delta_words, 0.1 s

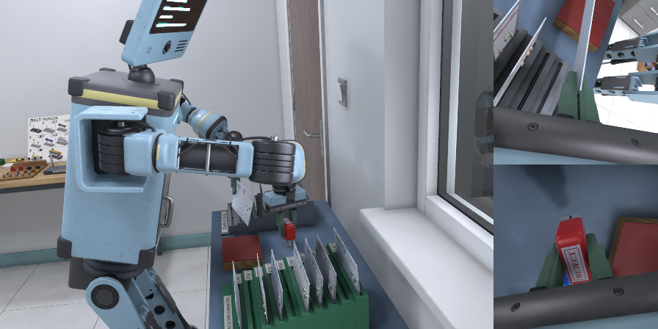R 71 571 1269, 0 100 2, -94 1 -34, 26. L -84 544 1577, 0 66 -75, -91 -31 -27, 0. Base. Camera 681, -2 27 96, 100 8 0

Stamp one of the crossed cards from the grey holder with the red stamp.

R left 11 up 24 near 10 ccw 9 close 26 L left 7 up 1 near 44 tipnear 4 ccw 5 tipleft 7 close 1
